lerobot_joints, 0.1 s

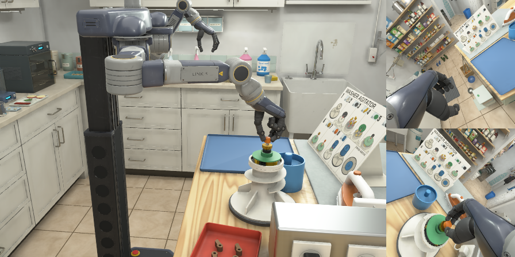R joints 75 89 -92 94 90 -52 -2, 516 -335 246, -1 0 -100, 94 35 0, 11, tips 13 34 124, 23 61 125, 5 60 126, -10 43 56, -22 42 51. L joints 104 73 -34 116 94 -110 5, 281 421 406, 0 0 -100, -100 0 0, 40, tips 15 -19 124, 21 -74 125, 4 -75 125, -12 -75 122, -27 -77 109. Torso joints 746. Base. Camera 399 -1359 635, -10 94 -34, 99 10 0
{"right_j1.pos": 75.3, "right_j2.pos": 89.0, "right_j3.pos": -91.6, "right_j4.pos": 94.3, "right_j5.pos": 90.1, "right_j6.pos": -51.7, "right_j7.pos": -1.8, "right_grip.pos": 12, "right_thumb_x.pos": 13.4, "right_thumb_y.pos": 33.9, "right_thumb_z.pos": 123.7, "right_index_x.pos": 23.4, "right_index_y.pos": 60.5, "right_index_z.pos": 125.3, "right_middle_x.pos": 5.3, "right_middle_y.pos": 59.8, "right_middle_z.pos": 125.5, "right_ring_x.pos": -9.9, "right_ring_y.pos": 43.1, "right_ring_z.pos": 55.7, "right_little_x.pos": -21.9, "right_little_y.pos": 42.2, "right_little_z.pos": 50.9, "left_j1.pos": 103.6, "left_j2.pos": 73.3, "left_j3.pos": -34.4, "left_j4.pos": 116.4, "left_j5.pos": 93.8, "left_j6.pos": -109.7, "left_j7.pos": 5.3, "left_grip.pos": 42, "left_thumb_x.pos": 15.2, "left_thumb_y.pos": -19.5, "left_thumb_z.pos": 123.9, "left_index_x.pos": 21.0, "left_index_y.pos": -74.2, "left_index_z.pos": 125.1, "left_middle_x.pos": 4.1, "left_middle_y.pos": -74.6, "left_middle_z.pos": 125.2, "left_ring_x.pos": -12.4, "left_ring_y.pos": -74.9, "left_ring_z.pos": 121.7, "left_little_x.pos": -27.4, "left_little_y.pos": -77.3, "left_little_z.pos": 109.5, "t1.pos": 746.2, "forward.pos": 0.0, "left.pos": 0.0, "turn_left.pos": 0.0}

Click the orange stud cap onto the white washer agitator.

{"right_j1.pos": 75.4, "right_j2.pos": 88.7, "right_j3.pos": -91.8, "right_j4.pos": 94.4, "right_j5.pos": 89.8, "right_j6.pos": -51.5, "right_j7.pos": -1.8, "right_grip.pos": 0, "right_thumb_x.pos": 14.9, "right_thumb_y.pos": 51.9, "right_thumb_z.pos": 117.0, "right_index_x.pos": 21.6, "right_index_y.pos": 50.8, "right_index_z.pos": 121.8, "right_middle_x.pos": 5.3, "right_middle_y.pos": 50.4, "right_middle_z.pos": 121.5, "right_ring_x.pos": -10.0, "right_ring_y.pos": 43.3, "right_ring_z.pos": 55.6, "right_little_x.pos": -21.3, "right_little_y.pos": 41.4, "right_little_z.pos": 51.5, "left_j1.pos": 103.6, "left_j2.pos": 73.3, "left_j3.pos": -34.4, "left_j4.pos": 116.4, "left_j5.pos": 93.8, "left_j6.pos": -109.8, "left_j7.pos": 5.3, "left_grip.pos": 42, "left_thumb_x.pos": 15.3, "left_thumb_y.pos": -19.2, "left_thumb_z.pos": 124.0, "left_index_x.pos": 21.0, "left_index_y.pos": -73.4, "left_index_z.pos": 125.4, "left_middle_x.pos": 4.1, "left_middle_y.pos": -75.2, "left_middle_z.pos": 124.9, "left_ring_x.pos": -12.4, "left_ring_y.pos": -74.7, "left_ring_z.pos": 121.7, "left_little_x.pos": -27.2, "left_little_y.pos": -77.7, "left_little_z.pos": 109.4, "t1.pos": 746.1, "forward.pos": 0.1, "left.pos": 0.0, "turn_left.pos": 0.0}
